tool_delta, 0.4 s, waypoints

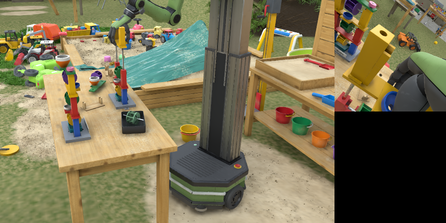R -238 440 1815, 2 100 -1, -91 2 -40, 51, tips 16 11 124, 21 77 125, 4 76 125, -13 76 121. Base. Camera 776, 1 42 91, 100 -1 0

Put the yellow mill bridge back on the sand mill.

R499501568500500500485t500524496i499487498m500492498r501497499 B500500500
